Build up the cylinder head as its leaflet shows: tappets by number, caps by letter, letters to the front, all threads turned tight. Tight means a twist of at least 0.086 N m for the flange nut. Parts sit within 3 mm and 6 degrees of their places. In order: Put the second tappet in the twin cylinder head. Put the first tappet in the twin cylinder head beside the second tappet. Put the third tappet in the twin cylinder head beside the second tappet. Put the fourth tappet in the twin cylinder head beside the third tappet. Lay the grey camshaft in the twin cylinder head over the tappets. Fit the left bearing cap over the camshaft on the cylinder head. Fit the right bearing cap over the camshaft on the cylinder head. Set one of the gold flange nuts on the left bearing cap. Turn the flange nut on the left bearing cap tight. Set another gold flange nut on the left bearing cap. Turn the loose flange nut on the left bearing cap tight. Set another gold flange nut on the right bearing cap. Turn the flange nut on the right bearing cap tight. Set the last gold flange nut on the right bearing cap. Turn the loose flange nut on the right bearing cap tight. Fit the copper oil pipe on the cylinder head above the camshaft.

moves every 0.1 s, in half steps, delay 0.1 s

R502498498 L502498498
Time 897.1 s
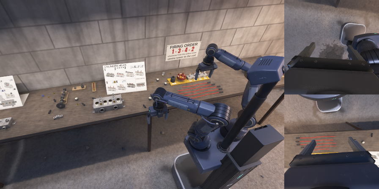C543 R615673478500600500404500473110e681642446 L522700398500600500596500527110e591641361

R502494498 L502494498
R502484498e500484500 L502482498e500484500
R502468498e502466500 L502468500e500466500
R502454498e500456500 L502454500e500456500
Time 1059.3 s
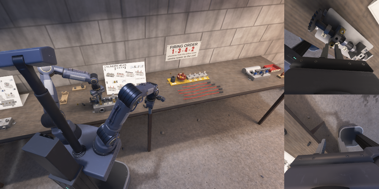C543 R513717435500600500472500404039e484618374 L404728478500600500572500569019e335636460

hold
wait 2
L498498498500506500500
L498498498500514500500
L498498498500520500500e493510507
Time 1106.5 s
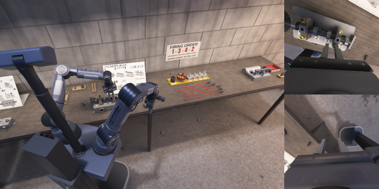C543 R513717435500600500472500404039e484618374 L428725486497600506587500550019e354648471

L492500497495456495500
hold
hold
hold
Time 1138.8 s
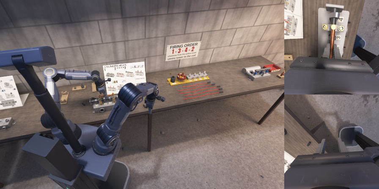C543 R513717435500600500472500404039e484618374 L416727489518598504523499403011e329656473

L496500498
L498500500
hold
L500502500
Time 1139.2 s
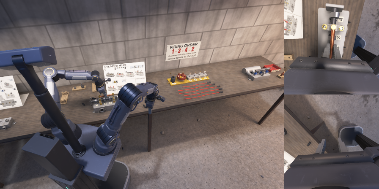C543 R513717435500600500472500404039e484618374 L416727489519598504523499403011e329656473

L500502500502498500500
hold
L500500500500500500500
hold
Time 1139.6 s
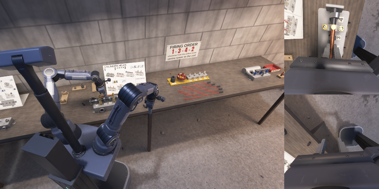C543 R513717435500600500472500404039e484618374 L416727489519598504523500403011e329655473

hold
L500502500
L500504500
L500506500
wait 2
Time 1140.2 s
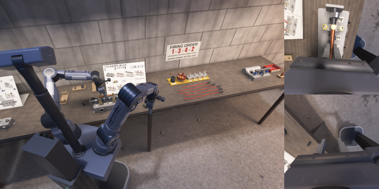C543 R513717435500600500472500404039e484618374 L416727489519598504523499403011e329656473

L500498498500500500500
hold
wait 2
L498498498
hold
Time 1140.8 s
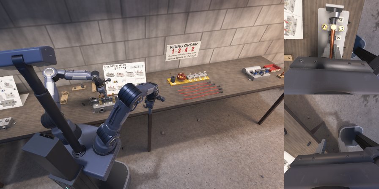C543 R513717435500600500472500404039e484618374 L416727489519598504523499403011e329656473

hold
hold
L498498498500500500511
hold
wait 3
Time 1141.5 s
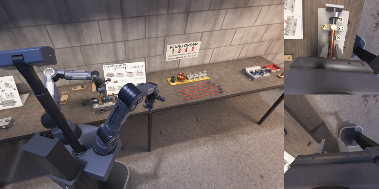C543 R513717435500600500472500404039e484618374 L416727489519598504523499403022e329655473

hold
L500496498
L500488500
L500474500
L498454498
L493440495500500502538
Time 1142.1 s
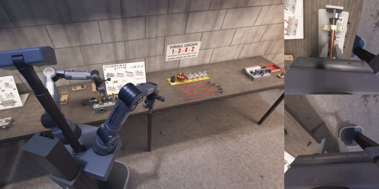C543 R513717435500600500472500404039e484618374 L416725489519598504523499403022e329654472

L477448489500500504500
L460464479500500504500e473480477
L435480468499500506500e453480468
L414490460499500510500e441474457
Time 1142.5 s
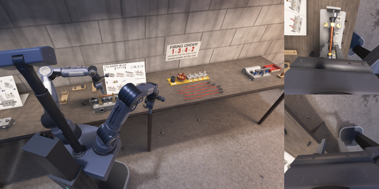C543 R513717435500600500472500404039e484618374 L412714487517598504523500403030e325649467

L397492454497500512500e430468442
L389492449497500512500e428466427
L385492446497500512500e430466413
L386492444497500512500e437466404
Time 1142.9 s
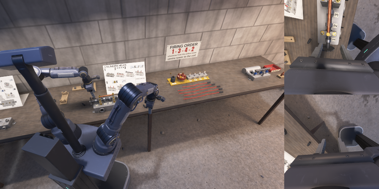C543 R513717435500600500472500404039e484618374 L391712479510599503523500403060e311642455

L395494450497500512500e448468407
L405494455497500512500e458474413
L431496468497500508500
L460498481499500506500
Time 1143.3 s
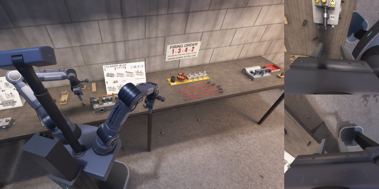C543 R513717435500600500472500404039e484618374 L368711468502600501523500403060e299635435

L481498492
hold
hold
hold
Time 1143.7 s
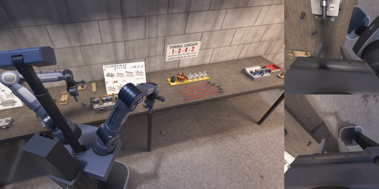C543 R513717435500600500472500404039e484618374 L363711466499600501523501403060e297634430

hold
hold
hold
hold
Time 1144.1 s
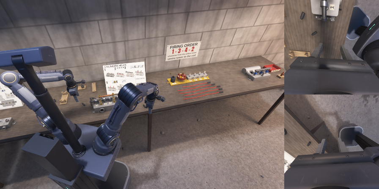C543 R513717435500600500472500404039e484618374 L363711466499600500523501403060e297634430

hold
hold
hold
hold
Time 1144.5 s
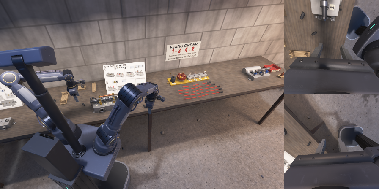C543 R513717435500600500472500404039e484618374 L363711466499600500523501403060e297634430

done
